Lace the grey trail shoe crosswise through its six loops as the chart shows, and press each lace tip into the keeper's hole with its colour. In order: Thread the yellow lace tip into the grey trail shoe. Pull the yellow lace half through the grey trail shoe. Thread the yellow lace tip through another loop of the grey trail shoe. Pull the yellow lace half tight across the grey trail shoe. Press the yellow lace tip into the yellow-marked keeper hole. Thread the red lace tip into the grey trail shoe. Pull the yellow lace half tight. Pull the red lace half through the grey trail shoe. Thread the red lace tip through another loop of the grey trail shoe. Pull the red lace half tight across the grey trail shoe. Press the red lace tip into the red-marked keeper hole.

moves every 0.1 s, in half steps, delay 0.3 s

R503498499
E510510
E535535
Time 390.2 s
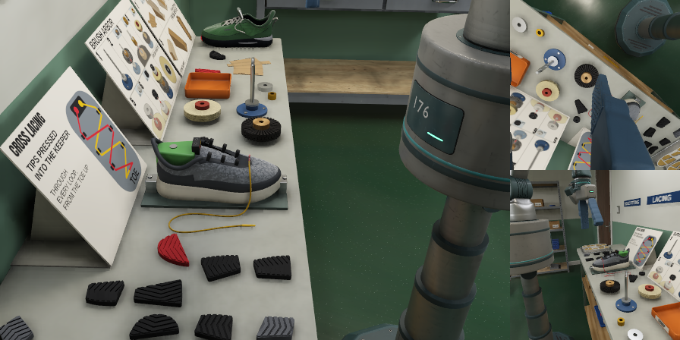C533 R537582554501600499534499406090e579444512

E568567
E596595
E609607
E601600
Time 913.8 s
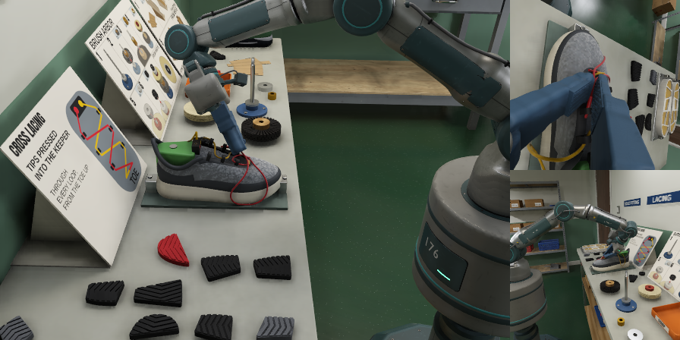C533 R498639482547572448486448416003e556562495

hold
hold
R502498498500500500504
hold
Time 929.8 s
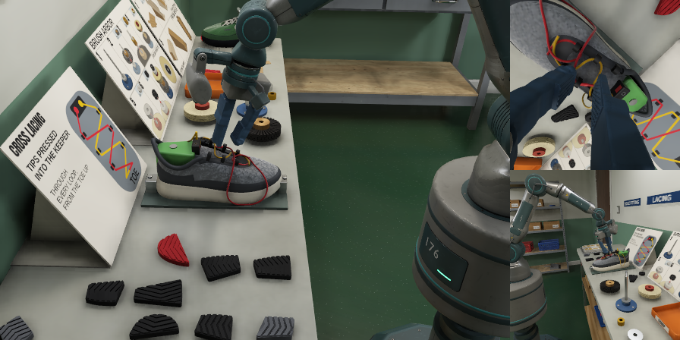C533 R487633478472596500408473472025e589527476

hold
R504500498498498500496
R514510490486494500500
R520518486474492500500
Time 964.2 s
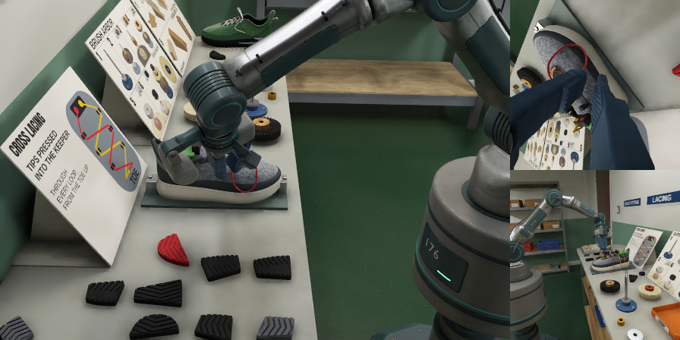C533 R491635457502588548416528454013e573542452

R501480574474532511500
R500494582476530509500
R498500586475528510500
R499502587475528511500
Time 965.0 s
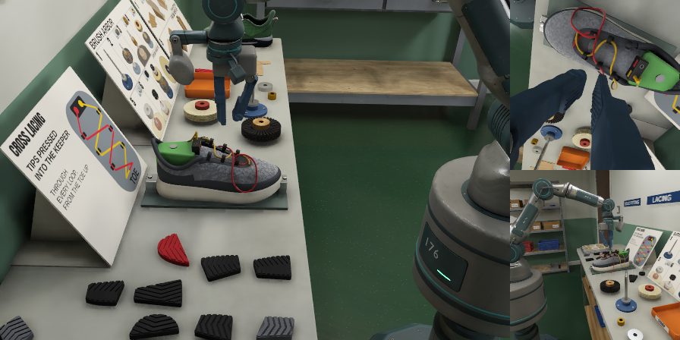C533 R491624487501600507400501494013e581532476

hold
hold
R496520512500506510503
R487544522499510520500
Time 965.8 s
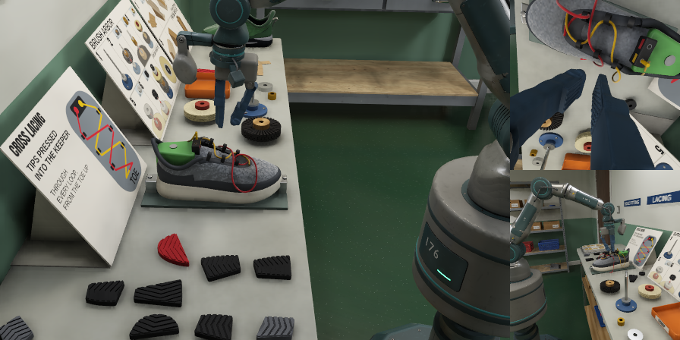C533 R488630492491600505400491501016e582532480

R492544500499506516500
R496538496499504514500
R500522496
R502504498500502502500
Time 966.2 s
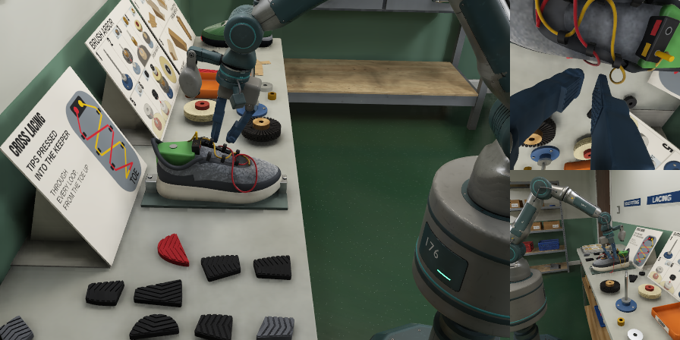C533 R485640495479598506403479506016e582532481

hold
hold
hold
R502498498
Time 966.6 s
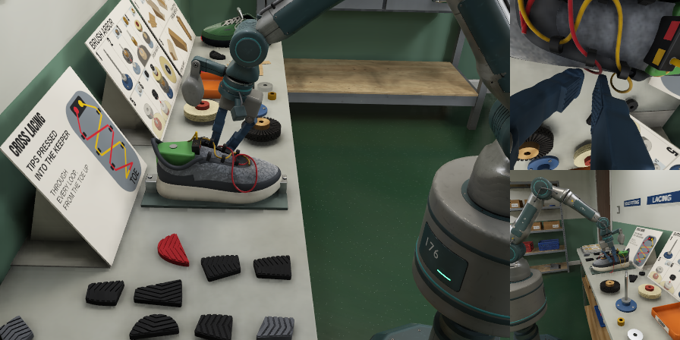C533 R484646495473596506404473509016e582532481

hold
R502498496
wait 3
R500506500500494502500
R496516500500490502500
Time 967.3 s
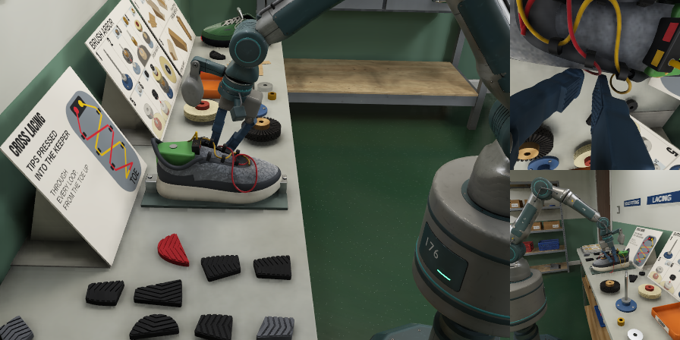C533 R484646495473596506404473509016e582532481

R494522501500490500500
R496520500500490500500
R500510500
R502502500500498500500
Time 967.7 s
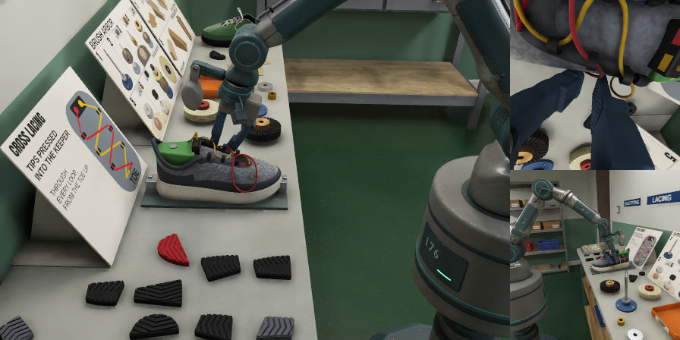C533 R483649495472596505404472504016e580533482

R502496498
hold
hold
hold
hold
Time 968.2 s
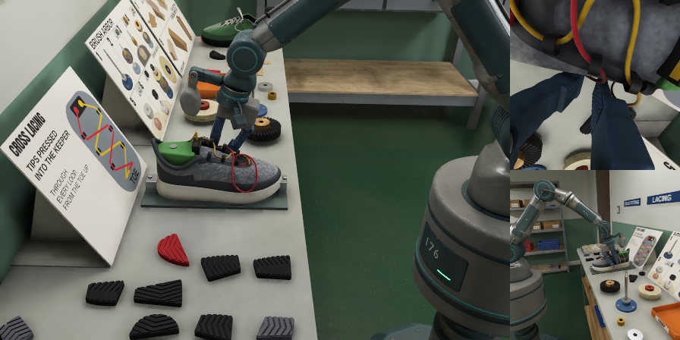C533 R483651495473596503404473501016e578535482

R502496500
hold
R504496500
hold
hold
R502496498500500500484
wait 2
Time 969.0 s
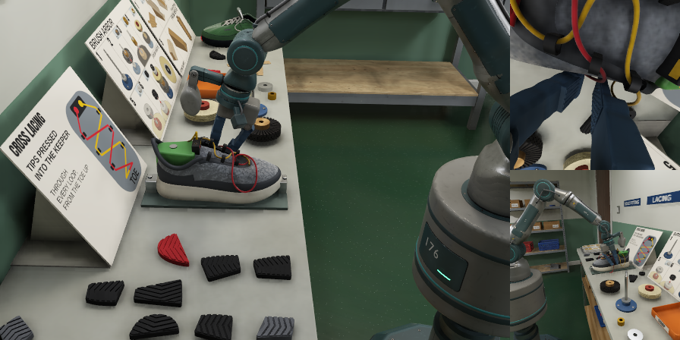C533 R483651495473596504404473501016e579535482

hold
hold
hold
hold
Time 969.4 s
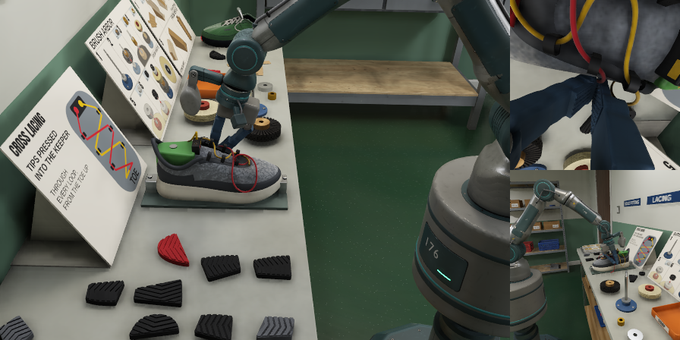C533 R483651495473596503404473501000e579535482

hold
hold
R502494510
R502490520
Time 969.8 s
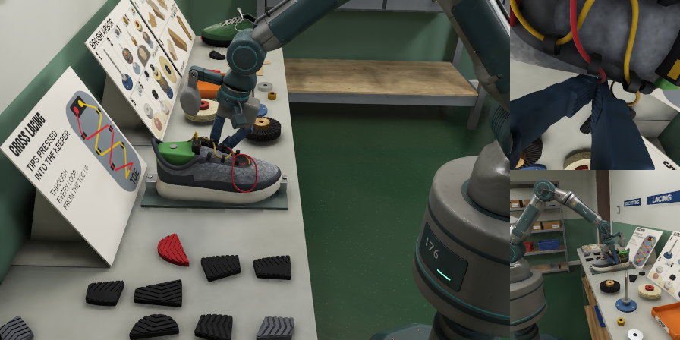C533 R483651495473596503404473501000e579535482

R504484524
R506478522
R506476524
R504478524
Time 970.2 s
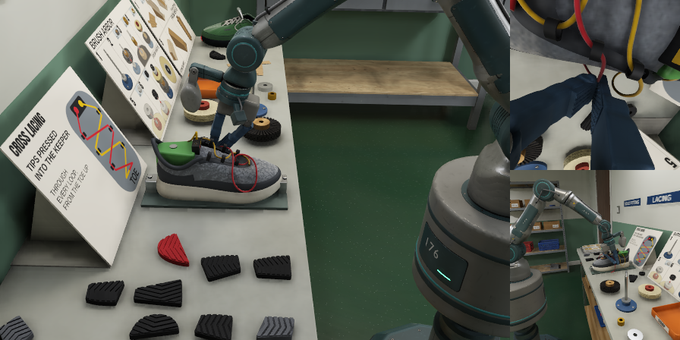C533 R483650498473596503404473501000e579535483

R504484514
hold
R502496500
hold
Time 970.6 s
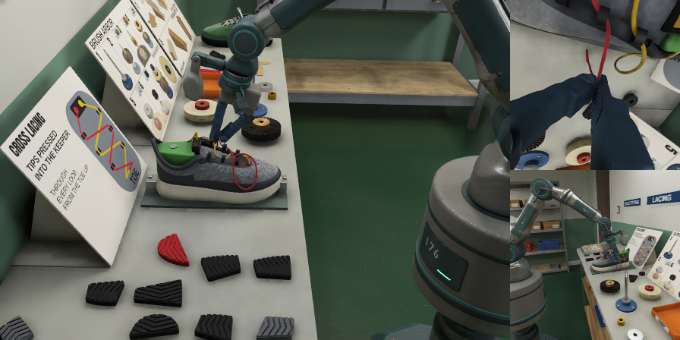C533 R483646503473596503404473501000e581533485

hold
hold
hold
hold
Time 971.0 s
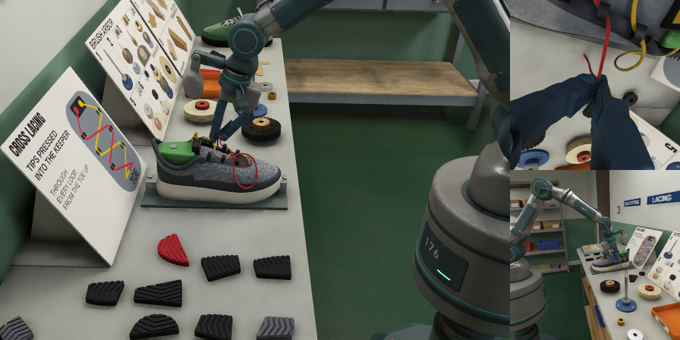C533 R483645503473596503404473501000e581533486

hold
hold
R504480504496498496500
R504462510490498492500
R504454514488498490500
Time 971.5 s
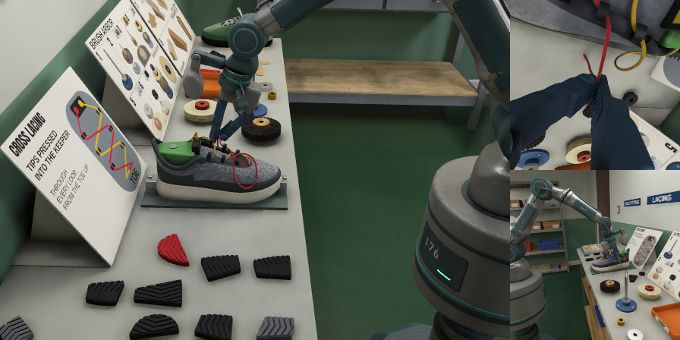C533 R483645503473596503404473501000e581533486

R504454514488498488500
R506456512488498488500
R506456510488498490500
R506454502488498490500
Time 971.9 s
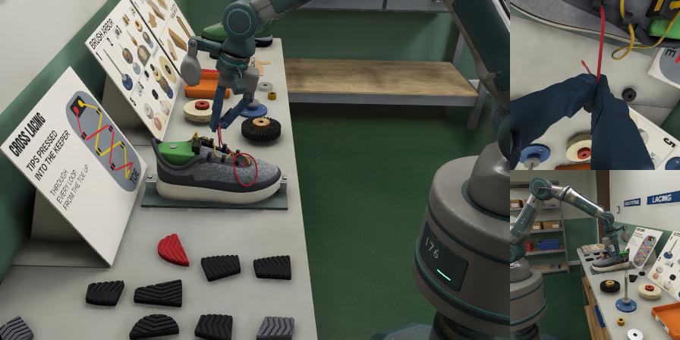C533 R484638505478598496402478501000e582533488

R508452496488498490500
R508454490488498490500
R510452486488498490500
R510452482488498488500
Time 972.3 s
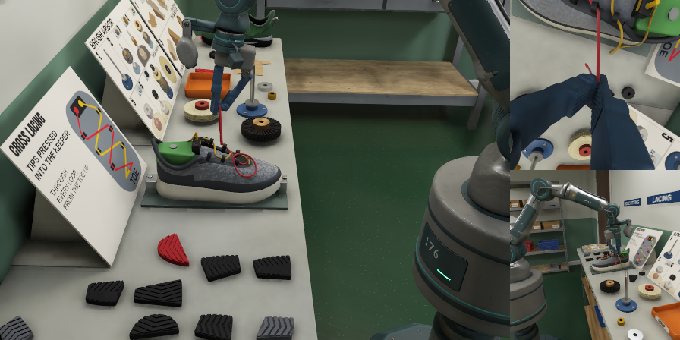C533 R484630507485598488401485501000e581535491

R510450480488498490500
R510452480488498490500
R512454482488498490500
R508472488
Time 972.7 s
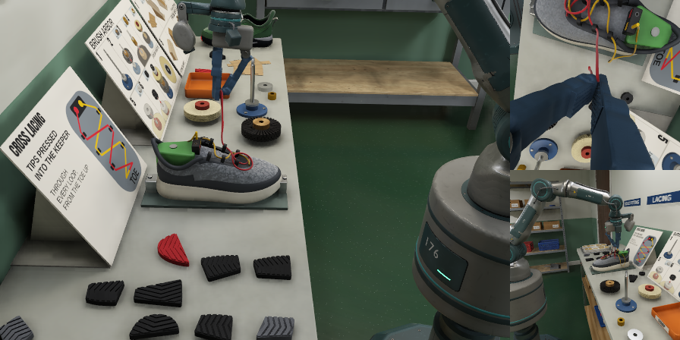C533 R486619504495598479400495500000e579536492

R504488496
hold
hold
hold
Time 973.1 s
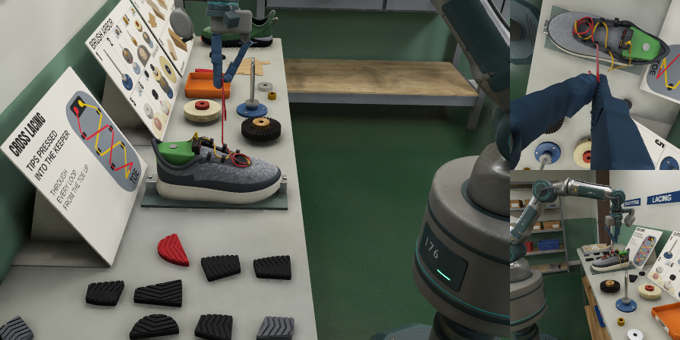C533 R487612501500596473400500500000e578537492

hold
hold
hold
hold
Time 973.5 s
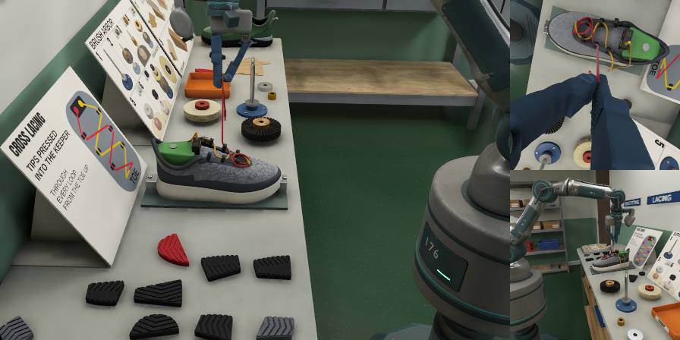C533 R487612501500596472400500500000e578537492

hold
hold
hold
hold
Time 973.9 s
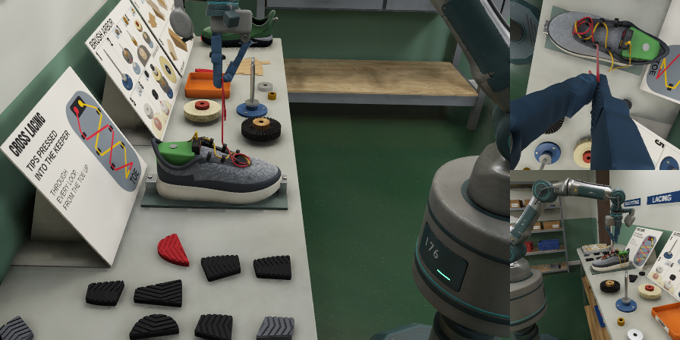C533 R487612501500596472400500500000e578537492

hold
hold
hold
hold
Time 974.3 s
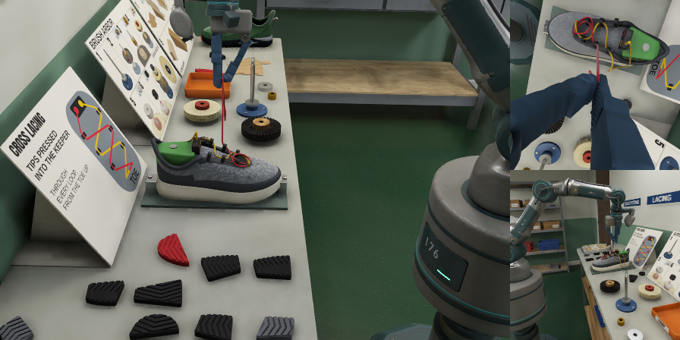C533 R487612501500596472400500500000e578537492

hold
hold
hold
hold
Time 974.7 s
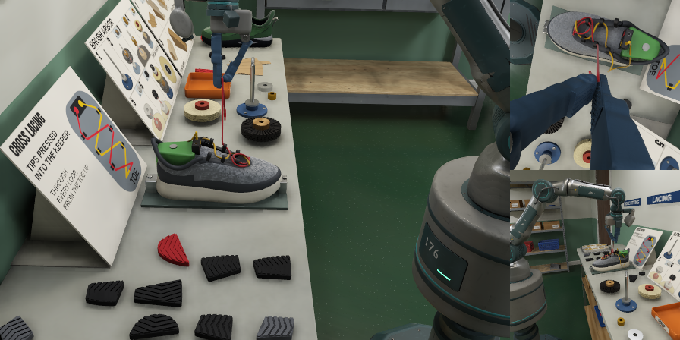C533 R487612501500596472400500500000e578537492

hold
hold
hold
R504496494502500500500
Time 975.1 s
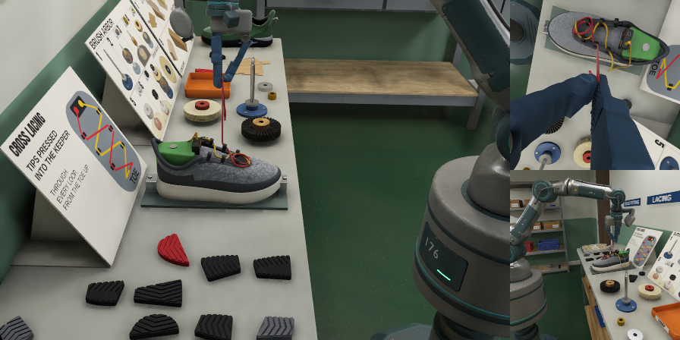C533 R487612501500596472400500500000e578537492

R502494466514496500500
R500492436528490500500
R499492420536488502500
R497496422538488503500
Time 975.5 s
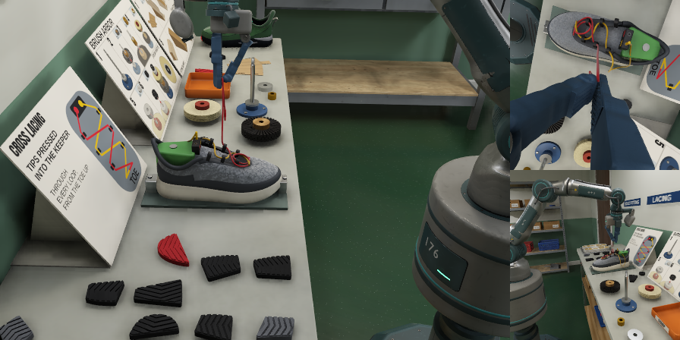C533 R487612500500597474400500499000e578537492

R494504428532486500500
R494514427528484498500
R491522431526482497500
R493526434525482497500
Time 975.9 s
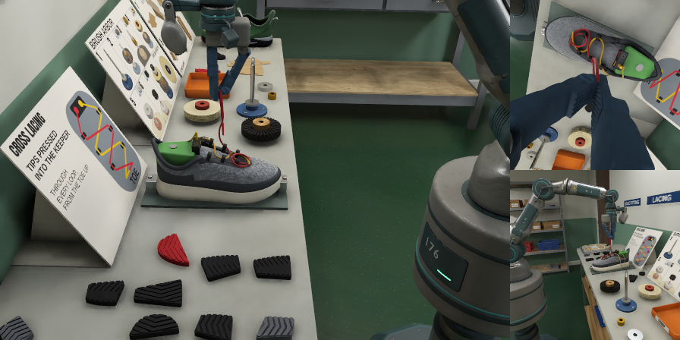C533 R486611484500600500400500490000e581533480

R493534448521484498500
R496542462517486497500
R499548477515488499500
R499552487513490499500
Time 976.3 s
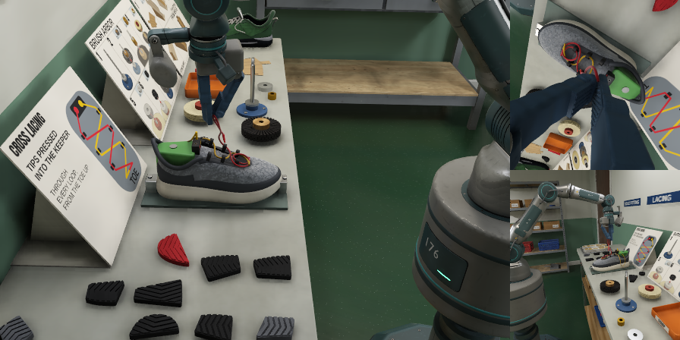C533 R484617470501598519403505478000e577535469

R500554492513490498500
R498552493513490498500
R500530494
hold
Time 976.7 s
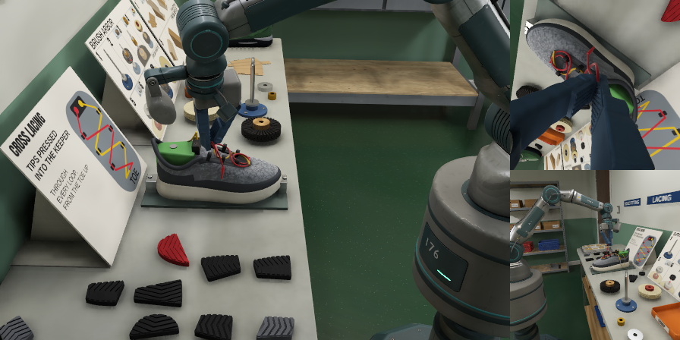C533 R484626466501596528405509471000e574539463

hold
R504496501
hold
hold
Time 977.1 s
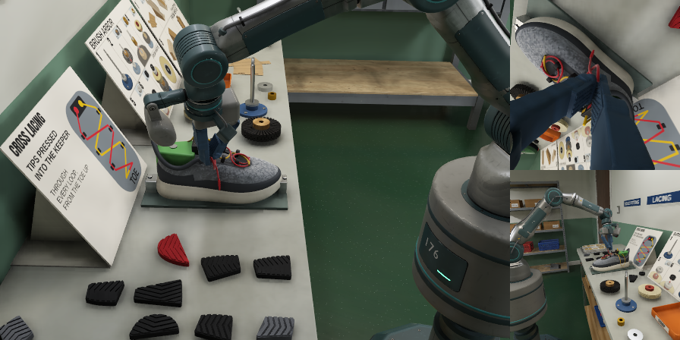C533 R483634465500594534406512468000e571542460

hold
hold
hold
hold
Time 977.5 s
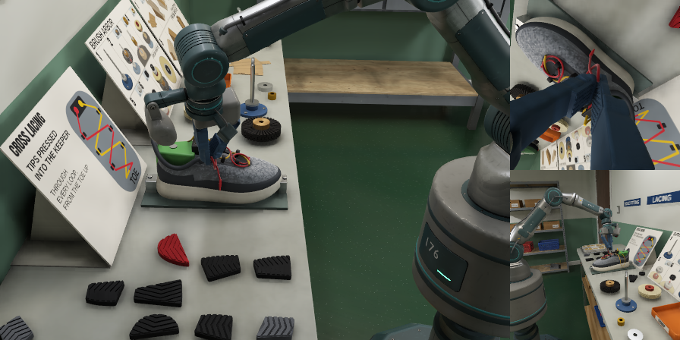C533 R483634465500594534406512468000e571541461

hold
hold
hold
hold
